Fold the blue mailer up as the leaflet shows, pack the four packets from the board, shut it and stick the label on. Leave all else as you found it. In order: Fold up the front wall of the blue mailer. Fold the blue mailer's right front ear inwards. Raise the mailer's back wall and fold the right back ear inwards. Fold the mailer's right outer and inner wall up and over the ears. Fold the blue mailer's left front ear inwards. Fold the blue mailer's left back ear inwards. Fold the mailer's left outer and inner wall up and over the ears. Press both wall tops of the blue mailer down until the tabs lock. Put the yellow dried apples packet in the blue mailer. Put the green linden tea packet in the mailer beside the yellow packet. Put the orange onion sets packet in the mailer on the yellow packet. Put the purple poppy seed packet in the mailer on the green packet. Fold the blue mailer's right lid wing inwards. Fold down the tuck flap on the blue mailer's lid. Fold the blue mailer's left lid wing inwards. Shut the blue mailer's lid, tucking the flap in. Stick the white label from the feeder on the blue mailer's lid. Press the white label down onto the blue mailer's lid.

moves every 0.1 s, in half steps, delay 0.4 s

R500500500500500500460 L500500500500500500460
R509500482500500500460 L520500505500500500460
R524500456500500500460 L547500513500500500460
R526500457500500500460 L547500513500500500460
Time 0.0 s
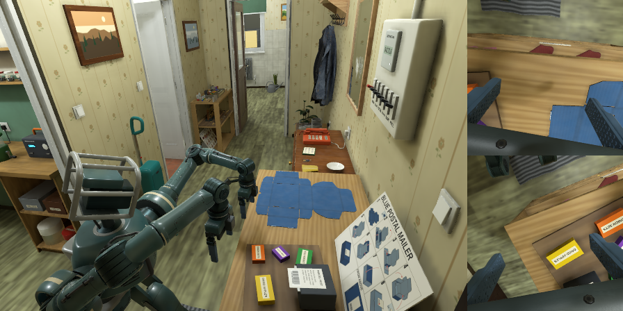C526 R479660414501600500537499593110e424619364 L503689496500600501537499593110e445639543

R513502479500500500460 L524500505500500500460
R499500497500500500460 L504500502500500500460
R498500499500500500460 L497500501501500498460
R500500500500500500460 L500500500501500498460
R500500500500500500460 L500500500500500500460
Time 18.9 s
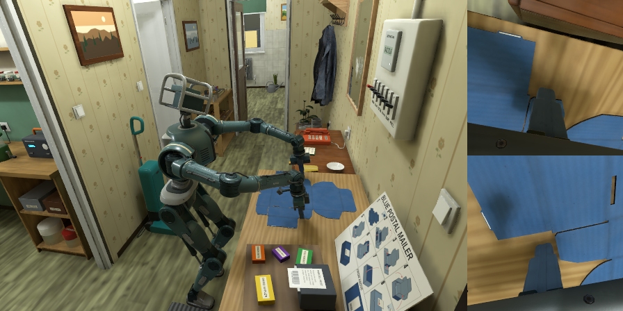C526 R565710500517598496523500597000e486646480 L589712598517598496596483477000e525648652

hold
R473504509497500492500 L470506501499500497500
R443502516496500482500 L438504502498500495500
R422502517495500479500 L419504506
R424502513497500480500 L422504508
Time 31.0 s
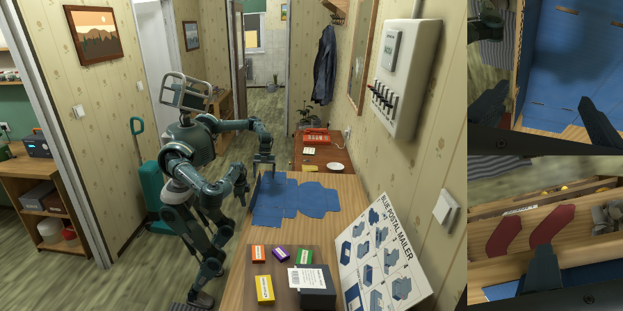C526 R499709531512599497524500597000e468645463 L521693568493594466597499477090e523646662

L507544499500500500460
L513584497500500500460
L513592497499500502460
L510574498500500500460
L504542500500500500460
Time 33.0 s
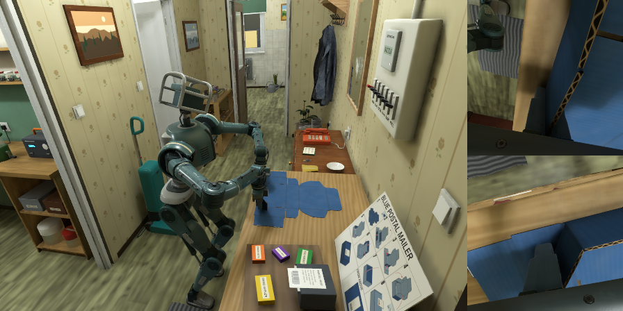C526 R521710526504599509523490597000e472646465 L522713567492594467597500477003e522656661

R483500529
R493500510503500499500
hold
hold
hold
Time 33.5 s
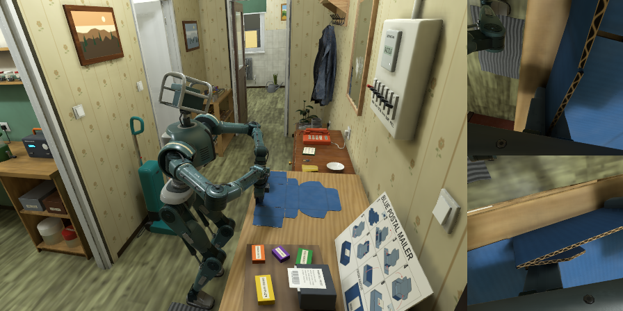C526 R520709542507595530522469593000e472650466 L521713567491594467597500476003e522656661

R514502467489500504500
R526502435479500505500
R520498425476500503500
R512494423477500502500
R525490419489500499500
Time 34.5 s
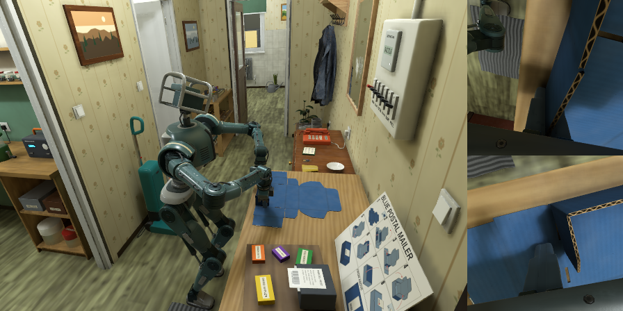C526 R528708520505599515523484596000e468646463 L522713567492594467597500477003e522656661

R560500452537502485500
R555502458531502487500
R533502474520502492500
hold
hold
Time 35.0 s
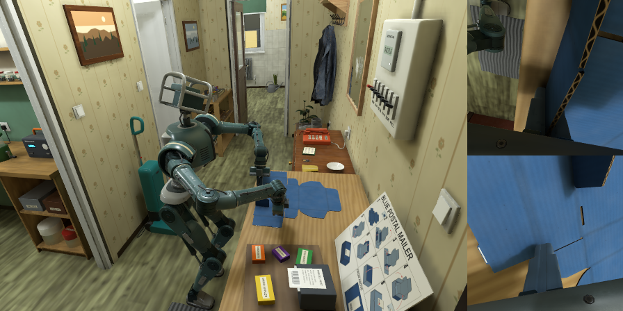C526 R544707505516588544521453586000e464652461 L522713567492594467597500477003e522656661

hold
R504506500 L500492500493500501500
R510512503500498500500 L502484501487500503500
R511516505 L501482503485498503500
R512514508 L501484503485498503500e490496529
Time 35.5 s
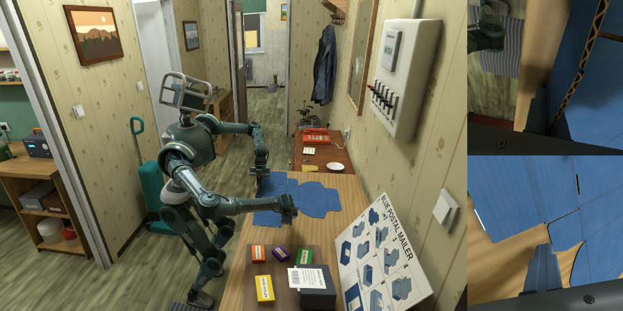C526 R550707500520581554519442579000e465654462 L522713567492594467597500477003e522656661

R513508527 L499490502489500504500
R512504547
R508502538 L501508498505500498500
R503496515 L499514497513500497500
R504476518 L499516497515500497500
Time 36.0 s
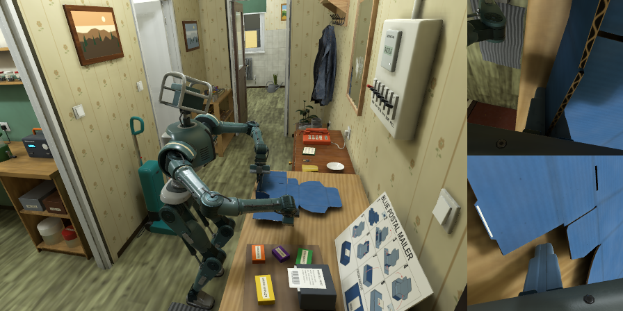C526 R553710502520581555519442579000e469656465 L522709568490589456597500477003e519655667

R508458538 L499516497513500497500
R513454554e520478510 L499516497508502497500
R513466558e524480514 L500516500503502499500
R515482559 L500516500
R514498556 L500520500
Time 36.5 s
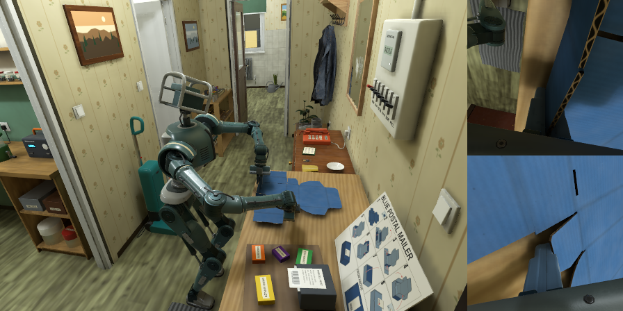C526 R555707510520581555519442580000e471655467 L522712567492593464597500477003e521655662

R513514554
R512528547
R511538539
R508538529
R505526516
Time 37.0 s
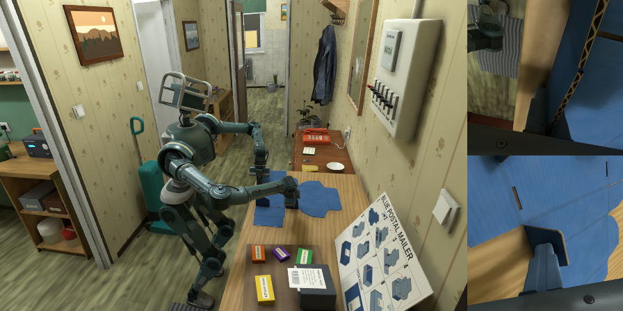C526 R558702527520582554518442580000e478653472 L522713567493594466597500477003e522655660

hold
hold
hold
hold
hold
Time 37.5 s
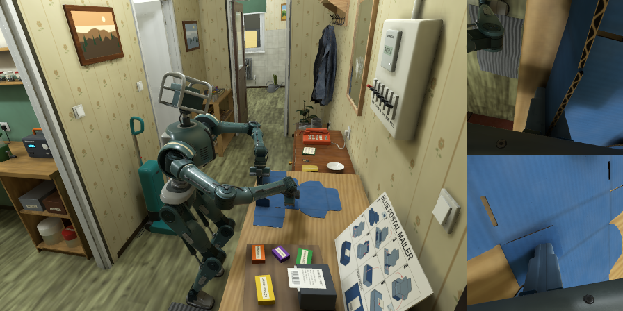C526 R560709534520581554518442580000e480657476 L522713567493594466597500477003e522655661

hold
R504504500
hold
hold
hold
R502480483497500501500
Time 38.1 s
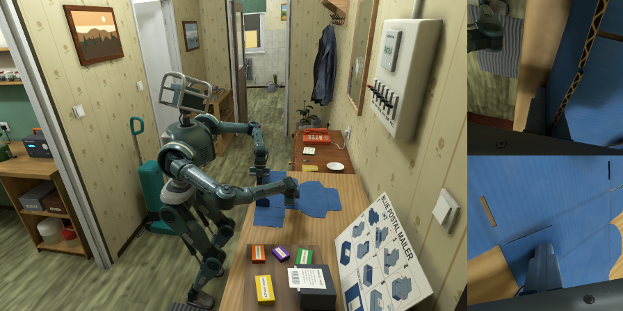C526 R560709534520581555518442580000e481657476 L522713567493594466597500477003e522655661

R503462468494500499500
R515470465485502499500e504464496
R527490469476504499500
R538498470468504497500
R538502470465504498500
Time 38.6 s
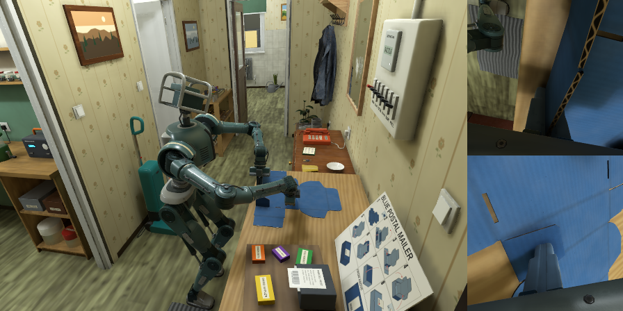C526 R560705531520583553518444581000e480654475 L522713567492594466597500477003e522655660

R529502474464504500500
R516504481463502502500
R508504484464502504500
R505504485464502504500
R504504488470500503500
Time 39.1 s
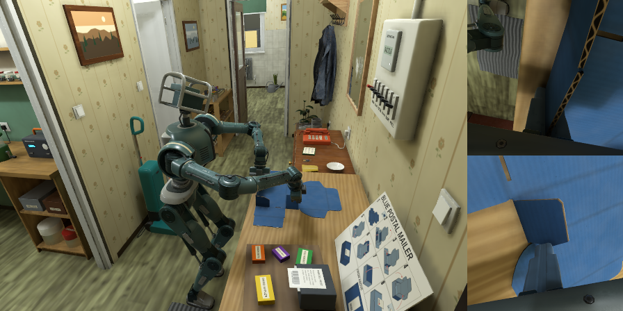C526 R568703522523595523521472594000e487646481 L522713567492594466597500477003e522655660

R502502492479500501500
R491496495488500501500
R480488503495500497500e492478485 Le497510501
R470476507496500494500
R459468511497500492500
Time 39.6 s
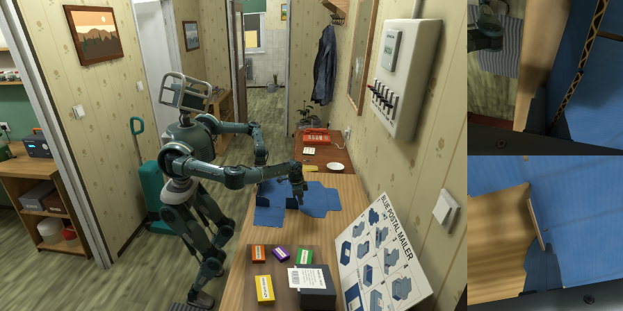C526 R569704519521598498522497597000e491641488 L522713567492594466597500477003e522655660

R449468512498500490500
R444474514498500490500
R438492516497500492500
R436506515499498493500
R439518514498498495500
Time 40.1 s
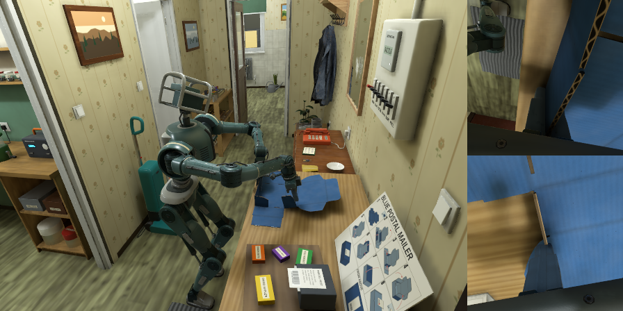C526 R561695521530595493523500597000e486634480 L521713567491594467597500475003e522655660

R445526510497500496500
R453534508499500497500e487506487 L504520500
R463536506500500500500
R479530503499500502500 L504510500
L504502500
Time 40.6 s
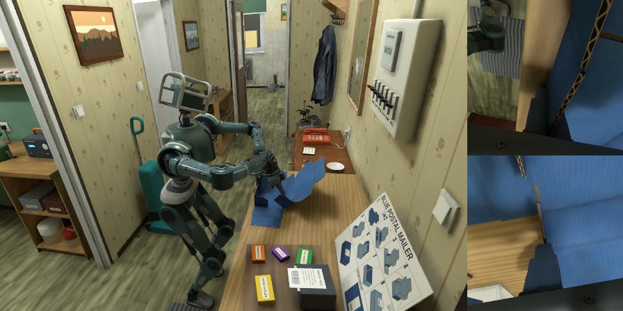C526 R545692525540591491522500598000e479632472 L521713567491594466597500475003e522655660

hold
L502500501
hold
hold
R495516497
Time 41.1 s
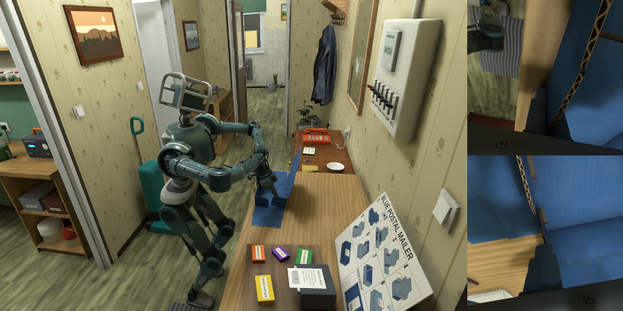C526 R540695526542590491522500598000e477632470 L522713567492594466597500476003e522655661

R487522498
R487524500
R488522501
hold
R496514498
hold
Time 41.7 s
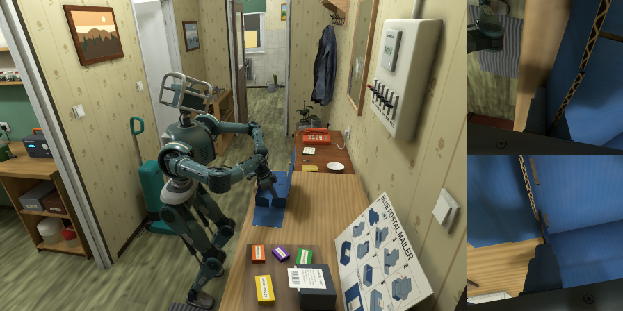C526 R538697526541591491522500598000e477633469 L522713567492594466597500476003e522655661

hold
R501510498 L499500502502498501540
L499500502502498501540
L500502500500500500540
L500502500500500500535
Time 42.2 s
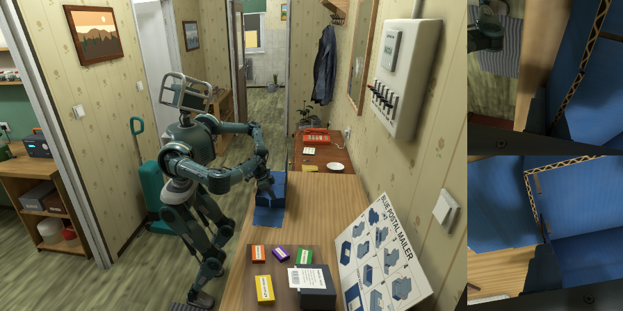C526 R537698526542590491522500598000e476634469 L522713567492594466597500476003e522655661

hold
hold
L503500499
hold
L502494501
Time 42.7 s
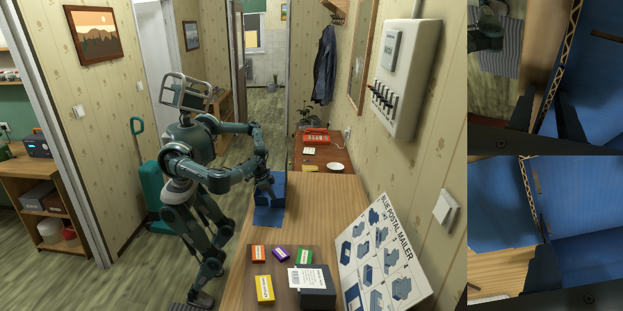C526 R537698526542590491522500598000e476634469 L521713567492594467597500477040e522655661

L503458513
L509420527497500501500
L519408534495500502500
L531410536489500504500e486458545
L547420535482500504500
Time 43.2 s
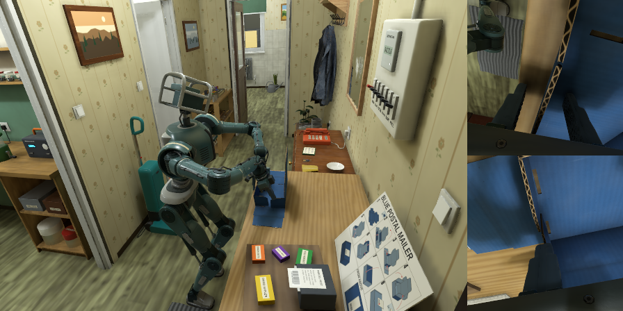C526 R537698526542590491522500598000e476634469 L522711568492594467597500477048e522653662

L562430536475500505500
L568432539471500508500
L570432540471500508500
L570434538470500507500
L569434537470500507500
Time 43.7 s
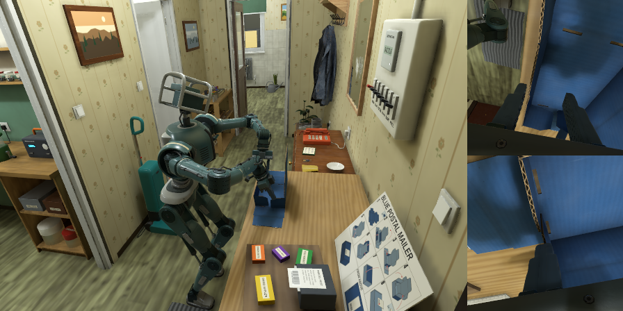C526 R537698526542590491522500598000e476634469 L530687577490590457597500477048e517645675

L573436533472498506500
L575444525477498506500
L573466506482500504500e518496473
L568488485490500502500
L541510467496500500500
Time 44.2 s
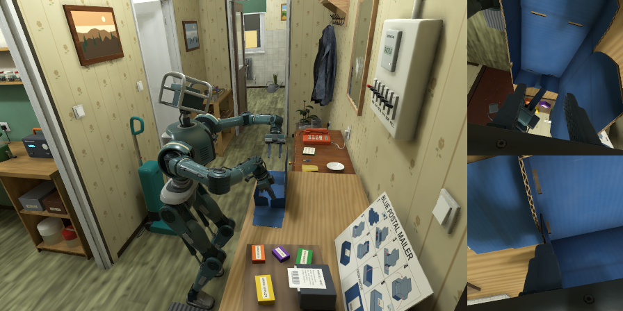C526 R537698526542590491522500598000e476634469 L549668588485573433597500477048e512646682

L513530453
L494550436
L487556428
L489538452
L497512485
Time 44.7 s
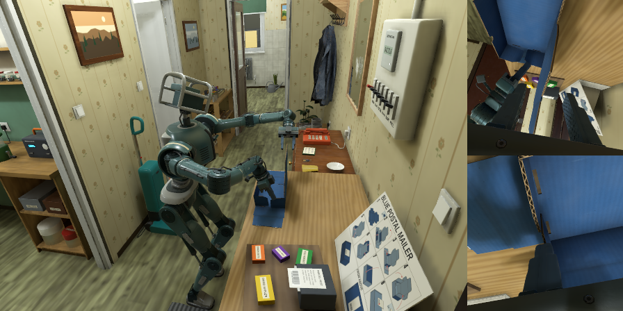C526 R537698526542590491522500598000e476634469 L564664586482564425597500477048e518647673

hold
hold
hold
hold
L502502501
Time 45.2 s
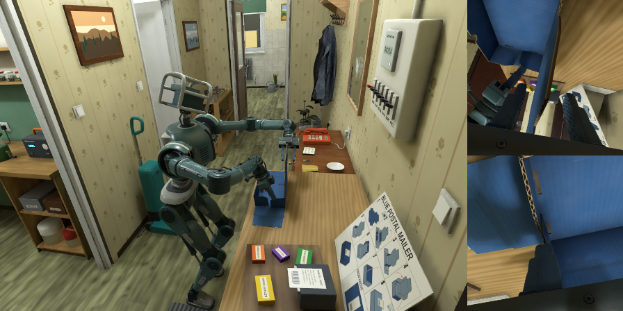C526 R537698526542590491522500598000e476634469 L562672575483564425597500478048e520651668

hold
hold
L503502499
hold
hold
L497500501500500500460
L492500503500500500460
L495500502500500500460
L500502500500500500467
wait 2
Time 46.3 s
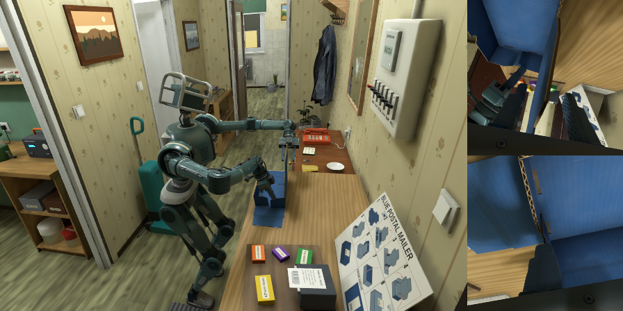C526 R537698526542590491522500598000e476634469 L562673575483564425597500478038e519651669

L504504497501500503500
R502508496 L505508498
R497496487 L505510498
R491484473
R479484449
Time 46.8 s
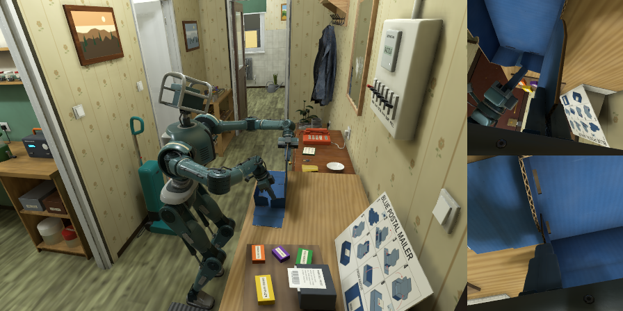C526 R537698526542590491522500598000e476634469 L561673575482564425597500477003e519651669

R465494424502500501500e428496448
R458506414510500503500e404504438
R460514415521498504500e392514443
R472520432529496506500 Le499500502
R483522449534496508500
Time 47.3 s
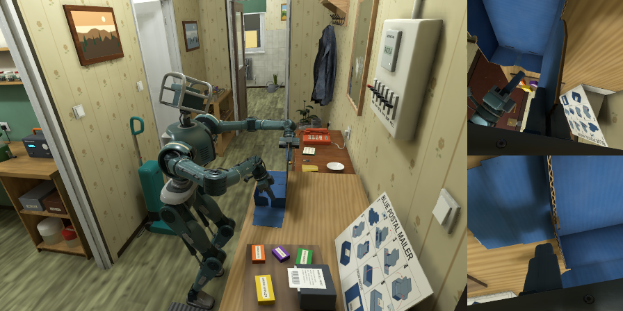C526 R533695518541591491522500598000e466632461 L562673575483564425597500477002e520651669

R488524458536496509500
R489524459537496507500
R489522461537496507500
R489522461537496507500
R489524461538496508500
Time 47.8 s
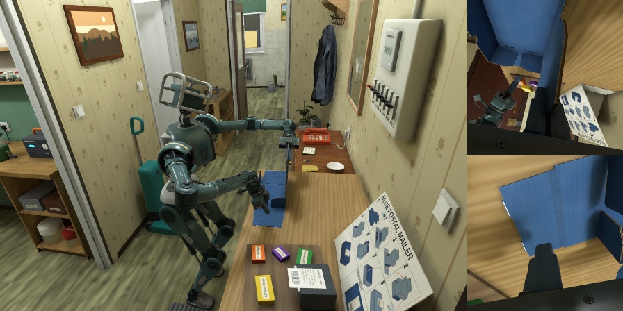C526 R525701498535592517520475595000e443637451 L562673575483564425597500478002e520650669

R489522463535496506500
R494512477521496504500
hold
hold
R501500503500500500500
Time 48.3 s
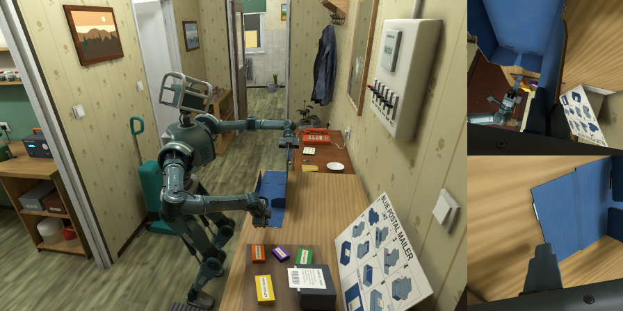C526 R522707487528583549519445581000e435642449 L562673575483564425597500478002e520650669

hold
R502502501 L499508502499500502500
R502514505 L500508509494500504500
R502522510 L503506515489500504500
R500516509 L504506518488500505500
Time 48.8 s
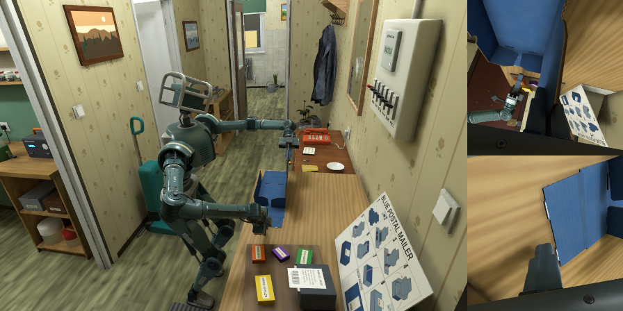C526 R521707486527581552519443580000e436643449 L562673575483564425597500478002e520650669

R500506509 L504506518488500505500
R508502533 L502510514491500504500
R516496557 L499514506496500503500
R518472554 L496516494504500502500
R516448535e511482501 L494518486511500501500
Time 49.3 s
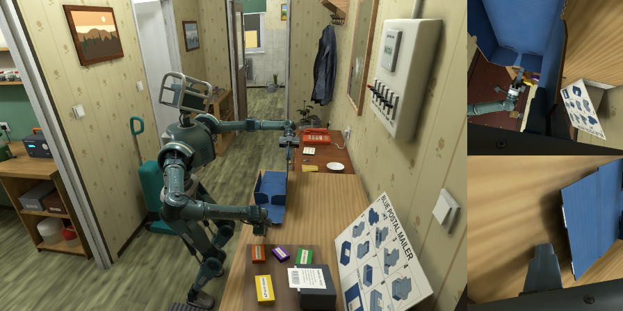C526 R521710488527581552519443580000e437644449 L563672578481557420597500477002e518653671

R514438534e511478501 L492516480512500499500
R511442535e513480502 L494512481509502500500
R506464523e506488501 L496510487506502501500
Re503492499
hold
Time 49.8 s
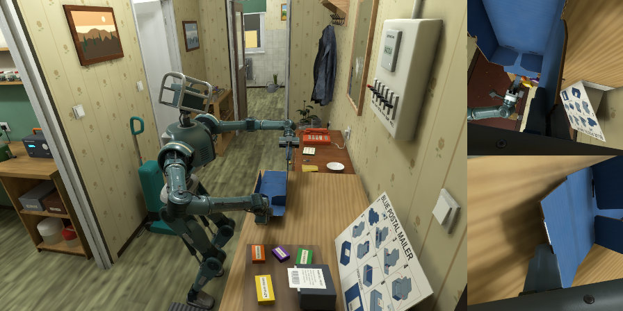C526 R525701500527581552519443580000e441641450 L563673576483562424598500478002e519651670

L496508498
R500496504498500499540
R503478524488500501540
R507462548476500503540
R513464563468500506540
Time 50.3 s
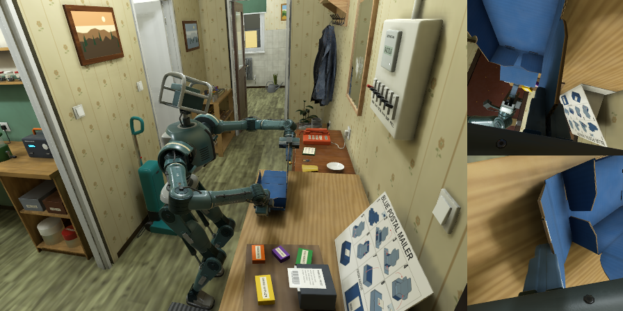C526 R526697503527581552519443580000e442639450 L562673575483564425597500478002e520651669

R515478568465500507540
R516496571462500508540
R517510573462500508533
R515522568465500507500
R514532556469502504500e585474572
